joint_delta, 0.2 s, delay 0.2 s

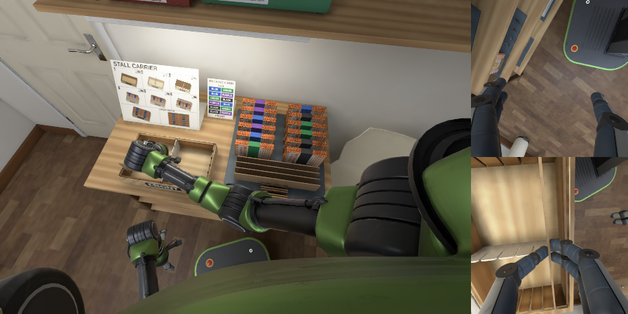R joints -47 28 70 -33 -85 -109, 502 166 122, -7 4 -100, -91 41 8, 0, tips 0 -9 145, 12 7 146, -12 7 146. L joints 6 -30 110 0 -110 0, 224 237 -14, 17 2 -98, -98 -10 -17, 126, tips 0 75 145, 12 -74 147, -12 -74 147. Torso joints 718. Base. Head -15 62. Camera 94 -15 904, 45 -12 -88, -26 -97 0

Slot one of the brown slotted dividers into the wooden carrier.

R500502435495552536500t500507497i500493497m500492496 B500500500
